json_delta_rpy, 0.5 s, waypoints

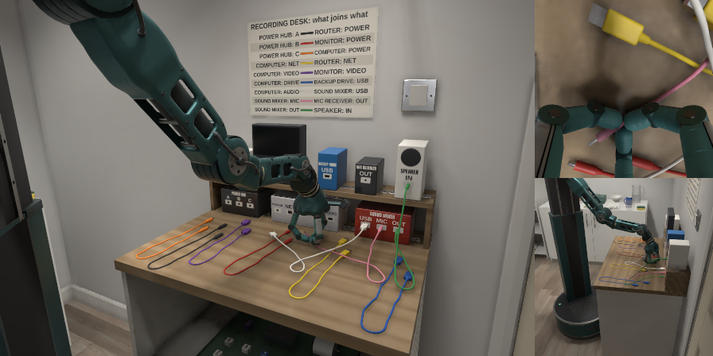R 487 361 0, 0 1 -100, -82 -57 -1, 5, tips 0 -11 137, 8 5 135, -11 6 137. Base. Camera 213 -501 430, 17 95 -26, 98 -18 -2

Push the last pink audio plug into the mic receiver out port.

{"arm": {"position": {"x": -0.9, "y": 1.9, "z": -1.0}, "rotation": {"roll": 14.7, "pitch": 1.4, "yaw": -5.1}, "grip": 0.00, "thumb": {"thumb_x": 0.0, "thumb_y": 6.5, "thumb_z": -4.4}, "index": {"index_x": -5.5, "index_y": -3.0, "index_z": -3.4}, "middle": {"middle_x": 9.0, "middle_y": -5.5, "middle_z": -6.4}}}
